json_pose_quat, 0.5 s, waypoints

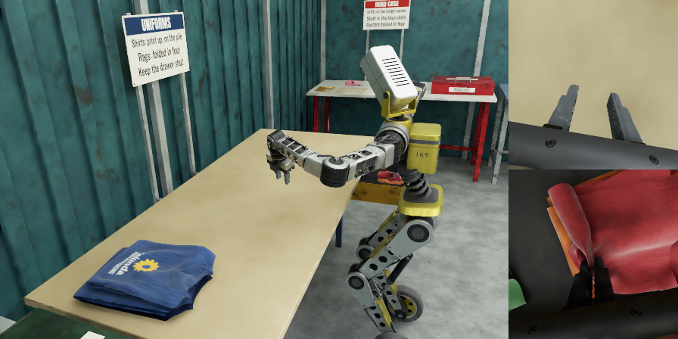R 79 -535 693, 0 0 -100, 1 -100 0, 5. L 444 276 959, 5 -38 -92, -90 39 -21, 39. Base. Camera -108 1711 1620, 40 -84 -37, -91 -41 -5
{"right": {"position": [0.079, -0.535, 0.693], "rotation": [0.000, 1.000, 0.007, -0.001], "gripper": 0.005}, "left": {"position": [0.444, 0.276, 0.959], "rotation": [0.081, 0.523, -0.830, 0.176], "gripper": 0.039}, "base": [0.000, 0.000, 0.000]}

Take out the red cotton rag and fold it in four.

{"right": {"position": [0.078, -0.538, 0.700], "rotation": [0.001, 1.000, 0.007, -0.001], "gripper": 0.006}, "left": {"position": [0.443, 0.277, 0.959]}}
